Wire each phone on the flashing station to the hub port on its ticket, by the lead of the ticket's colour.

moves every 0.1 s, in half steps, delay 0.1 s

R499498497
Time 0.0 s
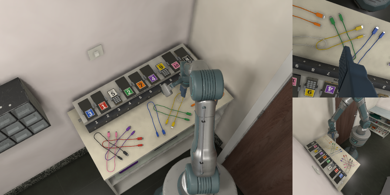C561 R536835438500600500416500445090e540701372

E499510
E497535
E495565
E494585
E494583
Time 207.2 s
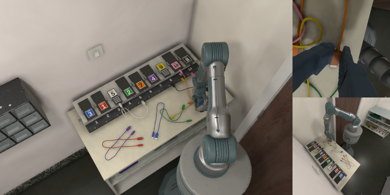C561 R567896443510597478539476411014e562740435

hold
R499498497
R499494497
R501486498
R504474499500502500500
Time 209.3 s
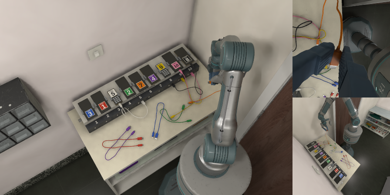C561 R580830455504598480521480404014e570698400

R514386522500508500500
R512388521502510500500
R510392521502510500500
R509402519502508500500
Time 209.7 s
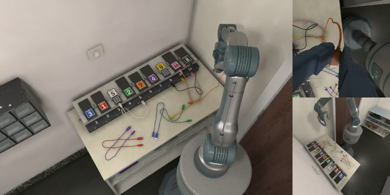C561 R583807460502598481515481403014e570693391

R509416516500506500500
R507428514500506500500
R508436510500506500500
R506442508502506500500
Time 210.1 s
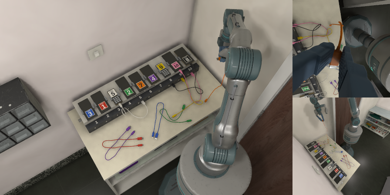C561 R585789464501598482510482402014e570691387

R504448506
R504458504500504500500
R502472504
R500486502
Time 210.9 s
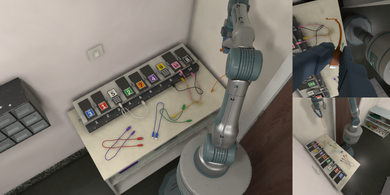C561 R586777467500598482506482402014e571691386

hold
hold
R498496496
hold
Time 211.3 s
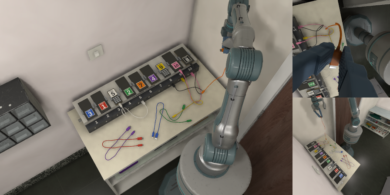C561 R586777467500598482506482402014e571691386

hold
hold
hold
hold
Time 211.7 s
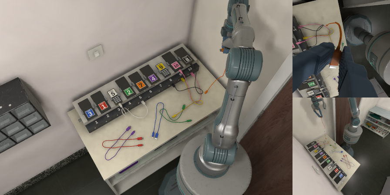C561 R586777467500598482506482402014e571691386

hold
hold
hold
hold
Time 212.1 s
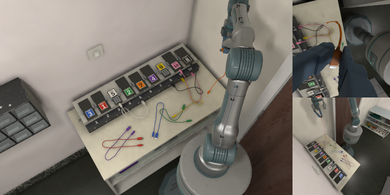C561 R586777467500598482506482402014e571691386

hold
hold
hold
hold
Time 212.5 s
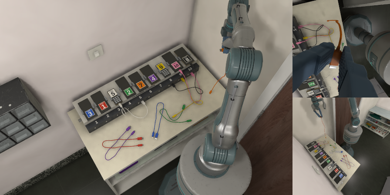C561 R586777467500598482506482402014e571691386

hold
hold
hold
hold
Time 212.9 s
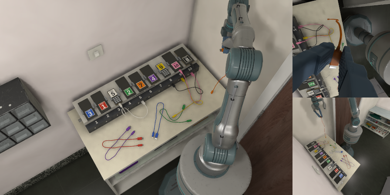C561 R586777467500598482506482402014e571691386

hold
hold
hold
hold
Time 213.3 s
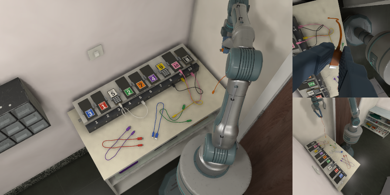C561 R586777467500598482506482402014e571691386

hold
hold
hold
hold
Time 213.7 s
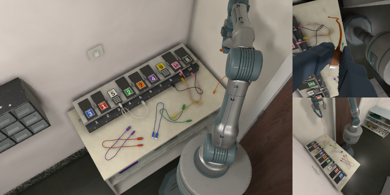C561 R586777467500598482506482402014e571691386

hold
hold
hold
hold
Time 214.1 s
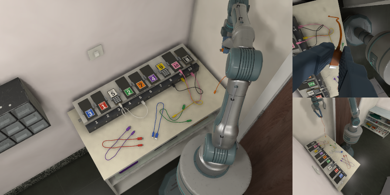C561 R586777467500598482506482402014e571691386

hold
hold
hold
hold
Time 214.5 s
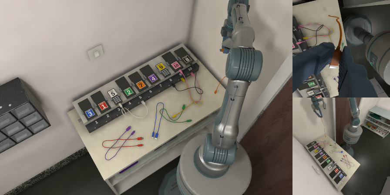C561 R586777467500598482506482402014e571691386

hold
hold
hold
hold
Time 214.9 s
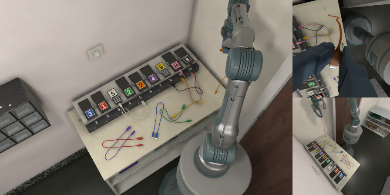C561 R586777467500598482506482402014e571691386

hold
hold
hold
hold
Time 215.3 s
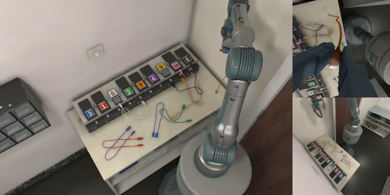C561 R586777467500598482506482402014e571691386

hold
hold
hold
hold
R498504494
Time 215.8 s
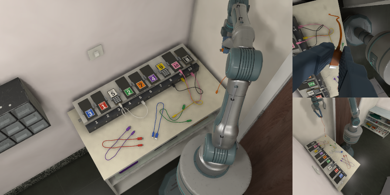C561 R586777467500598482506482402014e571691386

R498514492500498500500
R492526486500496500500
R488534482498496500500
R478538476498494500500
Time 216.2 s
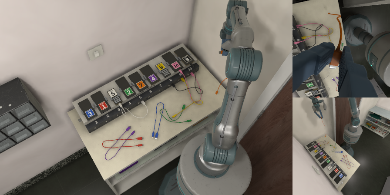C561 R585781466501598482508482402014e571691386

R472540474496494500500
R466544470496492498500
R465550467496492498500
R461560463496492500500
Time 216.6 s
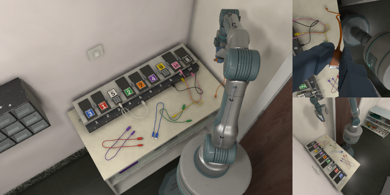C561 R579791461502598479513479403014e569690386

R458566460496492500500
R452568458496490500500
R447564455494490500500
R441562455494490500500
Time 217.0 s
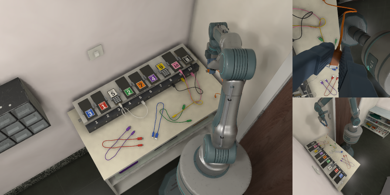C561 R570805453505597476519476405014e565691387

R440562456496492500500
R436566461496496500500
R433570466496502502500
R430578482496514502500
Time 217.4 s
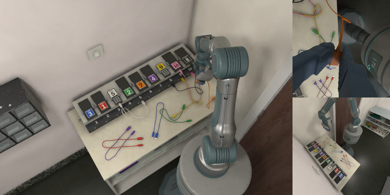C561 R557818445507596473523472407014e560692390

R428582500498528502500
R426584521498542502500
R428582535500550502500
R431582543502554502500
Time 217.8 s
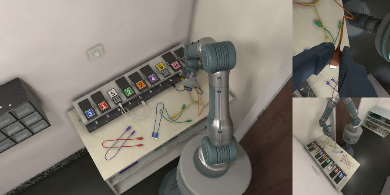C561 R543836446501595469502469405014e554700402

R433580548502556502500
R432580549502558501500
R433582549503558501500
R438584546503556501500
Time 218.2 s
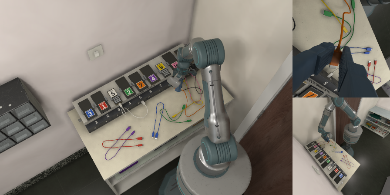C561 R529854455489595471465469412014e549713416

R443584545504554502500
R452586540504548502500
R461586534504544502500
R471588525501538501500
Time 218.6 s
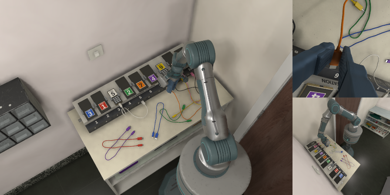C561 R518872464480595477436470430014e544728426

R481588521502532501500
R488584518502526501500
R489574519503520502500
R486546522504512502500
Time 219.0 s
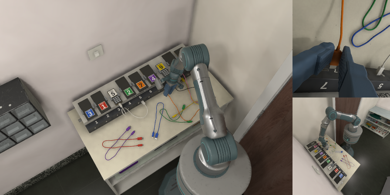C561 R514891468476595482422470445014e541743434

R485518521503506499500
R490500515
hold
hold
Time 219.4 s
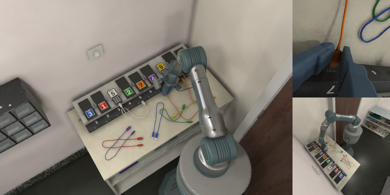C561 R511895472475596484420470448014e540750436

hold
R498496499500502500500
R496496503
R496496505498502504500
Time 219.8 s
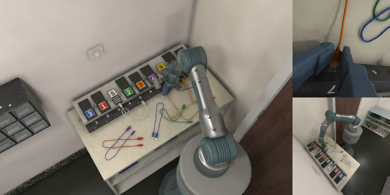C561 R511895472475595484420470448014e540750436

R496498505497502507500
R496496505497500507500
R494498504498500504500
R492498508499500502500
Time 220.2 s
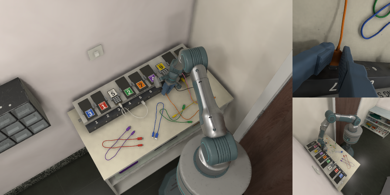C561 R511895473471594482421466450014e541751437

R491498509499500502500
R490498513500500504500
R488498519
R484498521502500501500
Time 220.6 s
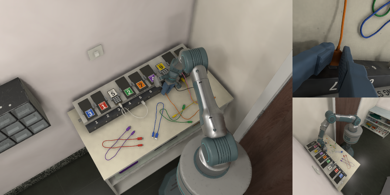C561 R510895474470593480421464450014e541753437

R482498527505500498500
R482498527509500495500
R486498518509500493500
R488500517
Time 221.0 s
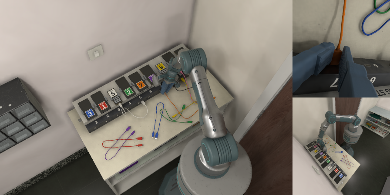C561 R509895475473594481420467450014e540754437

R491500516507500499500
R496500509
R500500500
R502498496
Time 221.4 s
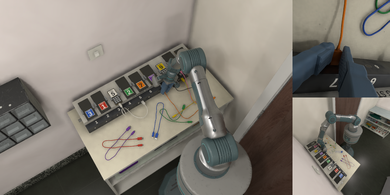C561 R509895475475595483420469449014e539753437

R503498495
hold
hold
R503498495501502498510
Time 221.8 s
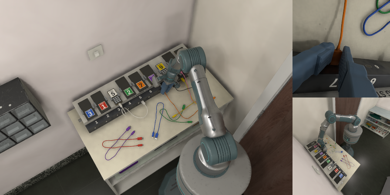C561 R510895475474595484420470448014e539751436

R501498494501502498507
hold
hold
hold
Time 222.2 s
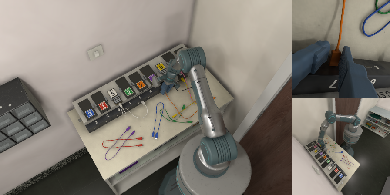C561 R510895475474595484419470449021e539751436

hold
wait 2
R501488498503502499500
R503476499504506500500
R504452502507512499500
